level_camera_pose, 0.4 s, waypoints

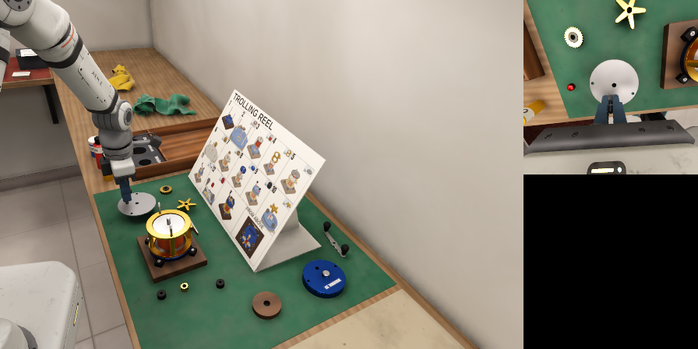R -306 586 750, 0 100 0, 46 0 -89, 7. Base. Camera 1450, 4 55 83, 100 -7 0
R424646438500600500546500411007 B500500500

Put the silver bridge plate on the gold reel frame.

R439618419500600500568500427000
